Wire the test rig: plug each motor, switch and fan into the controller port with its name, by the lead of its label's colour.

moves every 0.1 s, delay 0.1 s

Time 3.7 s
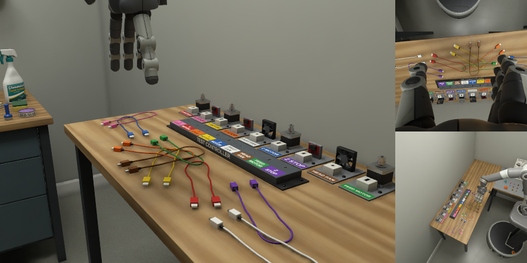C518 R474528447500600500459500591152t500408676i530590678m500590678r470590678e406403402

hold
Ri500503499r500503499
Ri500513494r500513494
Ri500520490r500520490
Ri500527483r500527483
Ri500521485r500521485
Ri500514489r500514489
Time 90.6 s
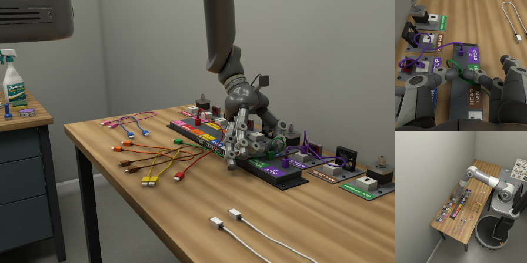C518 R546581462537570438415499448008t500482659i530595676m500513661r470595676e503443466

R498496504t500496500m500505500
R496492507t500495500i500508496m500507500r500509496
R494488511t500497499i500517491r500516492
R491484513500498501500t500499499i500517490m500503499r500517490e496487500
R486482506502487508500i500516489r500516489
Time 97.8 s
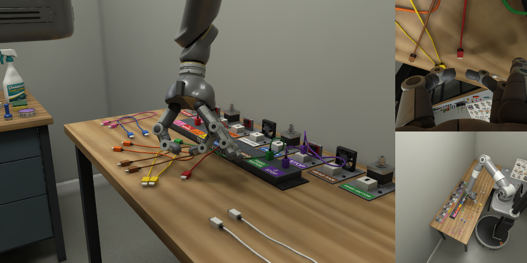C518 R497577448490590458593493464019t500477658i530618663m500519659r470619662e513434419

R500495499i500505496r500504497
Ri500504496m500501501
R500500500499500500500
Ri500505496
hold
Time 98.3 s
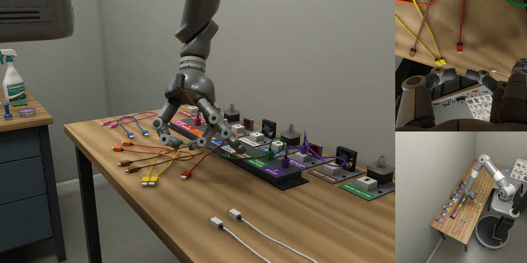C518 R497574447490588454593492464019t500478657i530621660m500520660r470625657e513433422

Ri500503497
hold
hold
R501507504495501501500
R503515508490501502500
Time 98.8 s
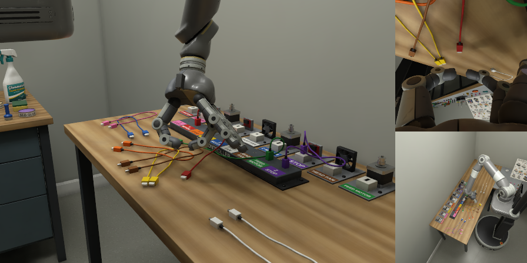C518 R497574447490587453593492464019t500478657i530625657m500520660r470625657e513433422

R505519512488501502500
R505520511489502502500
R503521507491502502500
R502521504494501501500
R501518503
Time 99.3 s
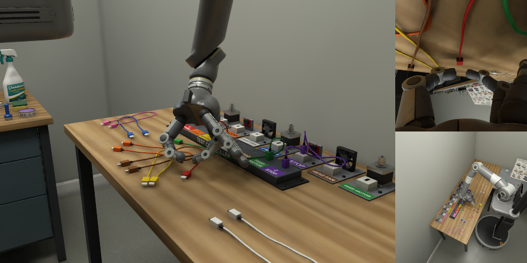C518 R499585451484576437592488463019t500478657i530625657m500520660r470625657e514448440

R500513501
R500508499
R500505500
R500503501
hold
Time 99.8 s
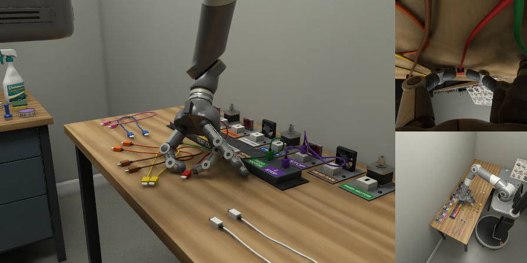C518 R499590452484576436592488463019t500478657i530625657m500520660r470625657e514454443

Rt500504501m500496500
Rm500495500
Rt500504501m500495500
Rt500504500m500495500
R500500499t500504500m500495500
Rt500500499m500497498
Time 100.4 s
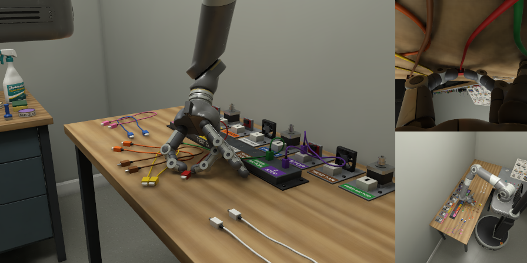C518 R499590452485576437592488463010t500482658i530625657m500515661r470625657e514454443

Rt500501498i500496503m500495497r500498502
R500497500t500504498i500493506m500492496r500496504e501500496
R500492500t500505498i500492506r500493506
R500486500t500506497i500492506m500492496r500492507
R499481500i500492506m500491496r500492506
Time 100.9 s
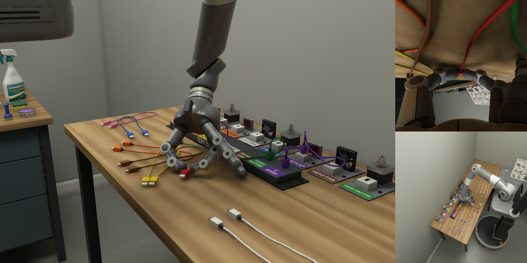C518 R499589452485576436592488463008t500482658i530619662m500514660r470621660e515453442

R499479500i500492505m500490495r500492506
R500480500i500492505r500494504
R501487500i500492505r500498501
Ri500492505
Ri500492504
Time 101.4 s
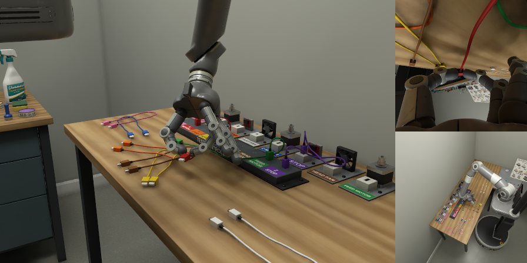C518 R499579452485576437592487463008t500482658i530607670m500514661r470606672e514445440

Ri500491504r500504497
hold
hold
hold
hold
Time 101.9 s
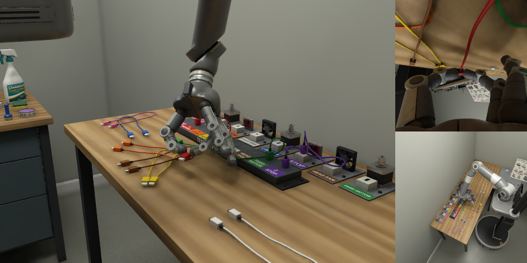C518 R499579452485576437592487463008t500482658i530596675m500514661r470602674e514445441

R495499506503495497500
R490498515508490494500
R483496528512484491500t500507496i500499501e492482512
R478496539516479488500t500508495m500488493e489481520
R475495548519476488500t500509495m500486492e487483524
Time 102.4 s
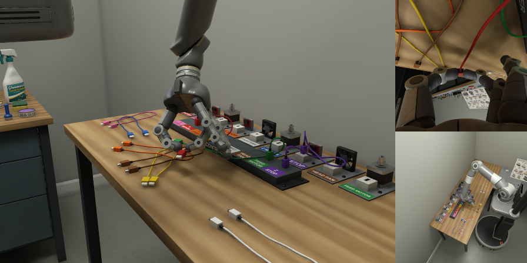C518 R495579458500583444595483475008t500482658i530595675m500514661r470602674e511440444

R475494552520475490500t500511494m500484491e488486522
R478493554520475493500t500512493m500482489e491491516
R481493554521476495500t500513492m500480488e495496509
R484492555521478498500r500506496e500500499
R486491556521479500500e505504491
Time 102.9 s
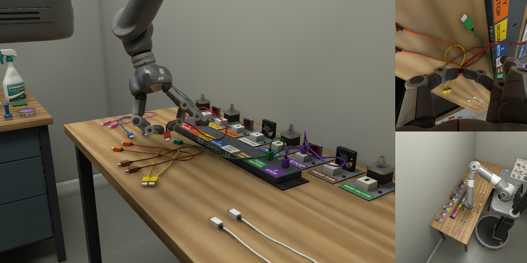C518 R483576487531594485595470511008t500482659i530595676m500514661r470602674e506434454

R491490556520480502500e509508483
R494489555519481504500e512511477
R497488556519482505500e513514474
R501487557519484507500e513516472
R504487557517486509500e512517474
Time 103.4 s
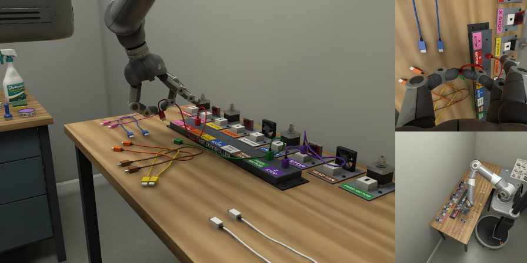C518 R476570519524593529588467534008t500482659i530595676m500514661r470603673e510438447

R508487558516488510500
R512488558516490511500
R515489556515491513500
R518492551512494513500
R520494546510497512500e496503517
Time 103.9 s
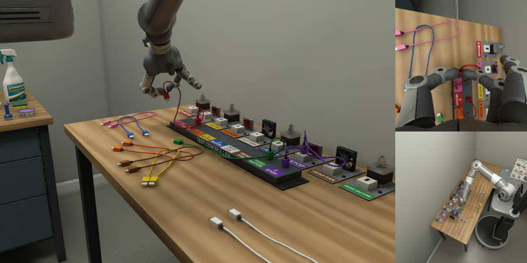C518 R478563551496582557585473545008t500482659i530595676m500514661r470603673e513443443

R521497543510498512500
R525501540509500512500
R527503538508501511500e484501539
R528510536507501510500e490520531
R529520530507501509500e495535524
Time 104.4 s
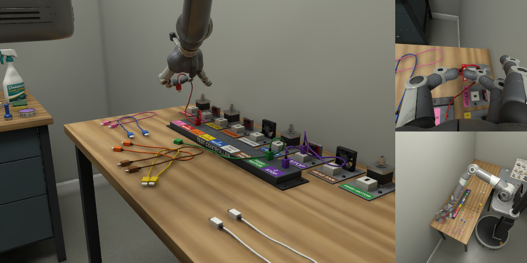C518 R487562575476569568588486545008t500482659i530595676m500514661r470603673e505441461

R525524522505501506500
R519522514504501504500
R512516507t500512493
R508510502i500499500m500482490r500504497
R505504502t500510494m500484491
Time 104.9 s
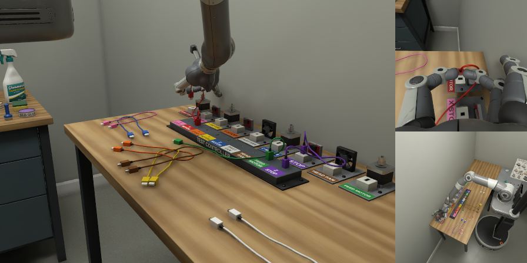C518 R497572586469561573589493544008t500482659i530595676m500514661r470602674e502457471

R504502501501501500500t500512493m500482489r500508495
R503501501t500513493i500501500m500480488
R503500500t500513492m500479487
hold
Rt500514492
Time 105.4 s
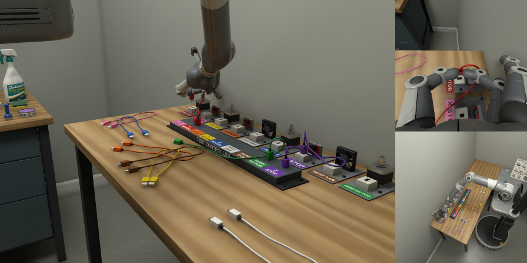C518 R498574586469560574590493543008t500482659i530595676m500514661r470599676e502459471

hold
hold
R505505498500500499500
R506510496499500499500
R507510496
R505508498
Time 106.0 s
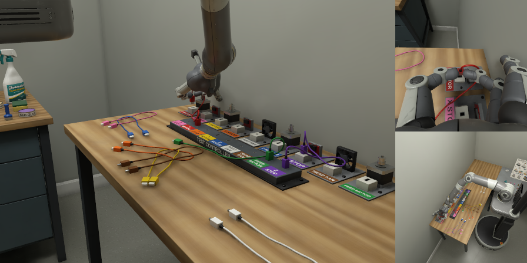C518 R498576585469561573590493544008t500483659i530595676m500514661r470599676e503460471

R505507499
R504505500
R504503500
R504503500
R503502501500500500500
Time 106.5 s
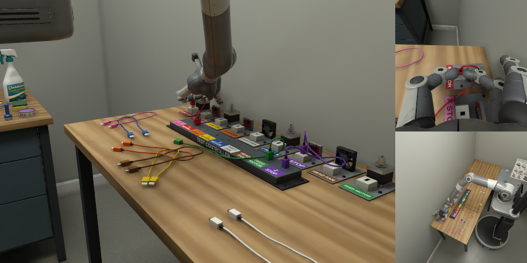C518 R499578584470561573590492544008t500483659i530595676m500514661r470599676e503462471

R503502501
hold
R504502501
R504502501
R503503501
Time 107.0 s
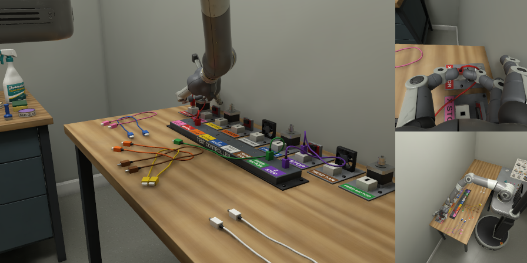C518 R499579584470561574590492544008t500483659i530595676m500514661r470599676e503463470

hold
R504503502
hold
hold
R506503501502495505500t500516490i500501499m500475484r500509494
R507504501504490510500t500524483i500503499m500465472r500510493
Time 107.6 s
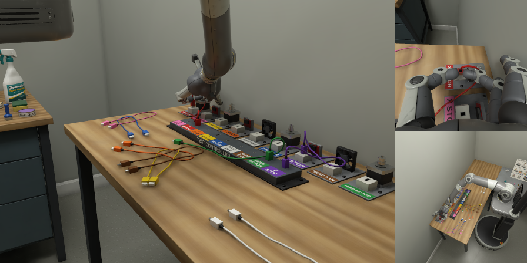C518 R499579584466559574589494545008t500483659i530595676m500514661r470598676e502465471

R506506502502492508500t500527479i500502499m500460465
R503507503t500528478i500501500r500511493
R502508504i500498501m500460465r500511493
R502509504500499500500
hold
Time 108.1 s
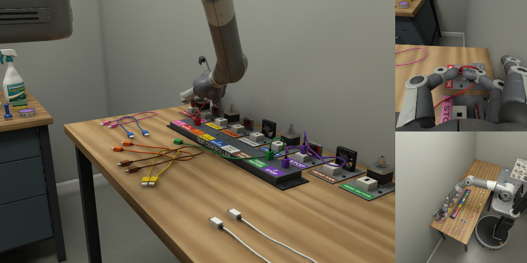C518 R500580584458555572586499551007t500482660i530596676m500513661r470597677e501470473

hold
R502506503t500527479i500499500m500461467r500511493
R502503502t500525482i500497501m500465472r500510494
R502502502499503497500t500522485i500497501m500468477
R501501503498506494500t500519488i500497501m500473482
R501501503497507492500t500516490i500499501m500477485
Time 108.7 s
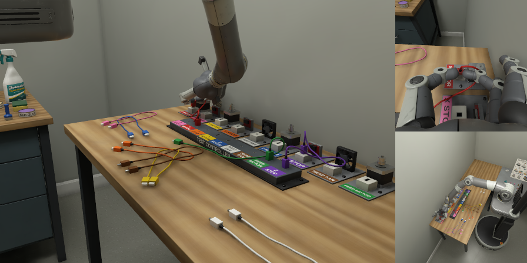C518 R500580584460555573587498550007t500482660i530593677m500513661r470597677e501469473

R501501503498507492500t500514491i500501500m500479487
R501501503498507491500t500513492m500480488r500510494
R502501503498507491500i500501499r500510494
Rt500512494i500501499m500481489r500510494
R503501502
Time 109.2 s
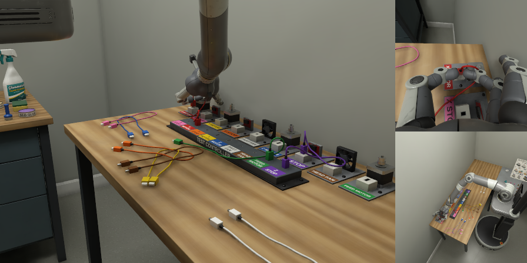C518 R499580585477563574591488539008t500483658i530593677m500514662r470598676e505463468

R503501502500501498500t500511494m500482489
Ri500501500
R504501502500500499500
hold
hold
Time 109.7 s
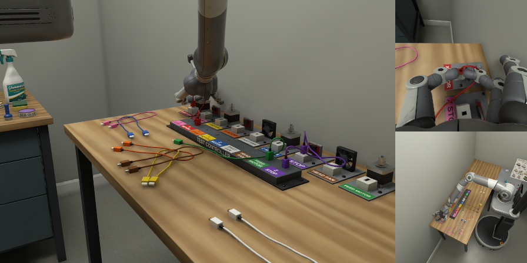C518 R499580585479564574592487537008t500483658i530595676m500514662r470599676e505464467

R502509503t500513493i500502499m500479486r500510494
R501516504t500521487i500505498m500467475r500512492
R501517504t500527481i500503498m500459464r500511493
Rt500527480i500500499m500458463r500510494
R502508503i500498501r500509494
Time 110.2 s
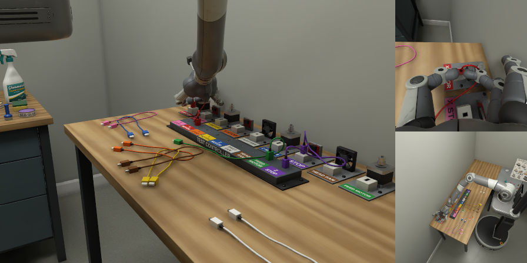C518 R498581585480563575592486537008t500483658i530598675m500515662r470599676e506466466

R503505501i500498501
R503504501r500506496
R503503501r500501499
Rr500499500
hold
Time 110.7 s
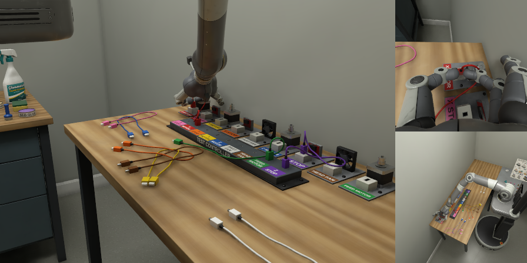C518 R498581585480563575592486537008t500483659i530595676m500515662r470600675e506466466

Rr500498501
Rr500497501
hold
R503502501t500520486i500507497m500467474r500506497
R503500500t500506495i500517491m500487490r500517490
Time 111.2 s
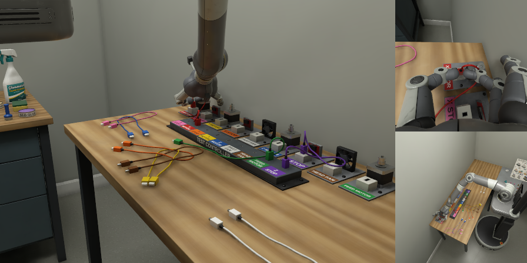C518 R499581585479563575592486537008t500483659i530596676m500514662r470596676e506465466

R503499500t500496499i500522487m500504497r500517490
R504498498t500494500i500519488m500506498r500517489
R505494495t500493500i500521485m500506498r500518488
R506490490t500496500i500522484r500518488
R503488484i500521484m500501499r500516488
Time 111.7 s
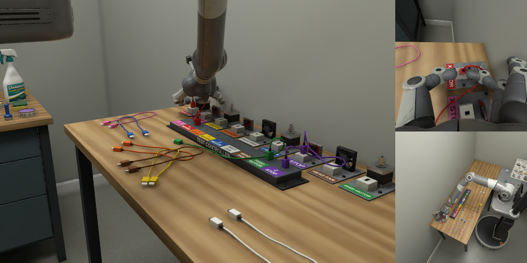C518 R497580583478564574591487538019t500478658i530609669m500521660r470609669e506464466

R500487481500501498500m500500501r500516487
R499483485497502494500i500516485m500499501r500517484
R497479491494503491500i500512488r500508493e510495474
R494476494492504489500i500506493r500502499e510504472
R494473491491503487500i500499501e507500478
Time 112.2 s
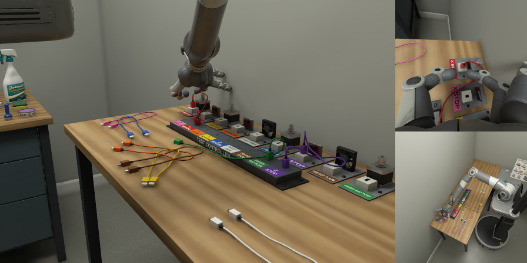C518 R496571576488569571591479536020t500477657i530630652m500521660r470630652e512461452

R497468491491504484500i500494506r500495504e502487491
R496467491491504483500e497471503
R493465489490507482500r500501499e491460515
R492463484488511482500r500503498e484451524
R492462481487514481500e475446534
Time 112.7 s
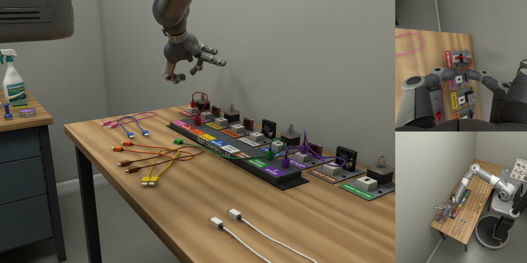C518 R494554570517580558585458532020t500477658i530625656m500520660r470622660e513452448

R492463477485520482500e464444544
R492467473484526484500e455448550
R492473470484531488500e452459550
R493481469486534492500e455472544
R495489468487536497500e462484536
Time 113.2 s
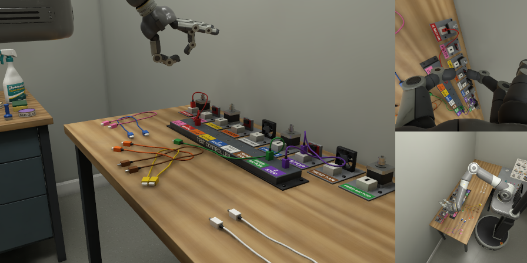C518 R491536555557580520581441508020t500477658i530625657m500520660r470625657e494425468

R496496468489537501500e472494528
R497503469492537504500e483502520
R499508469494537507500
R500513469497537508500
R500517469501537509500
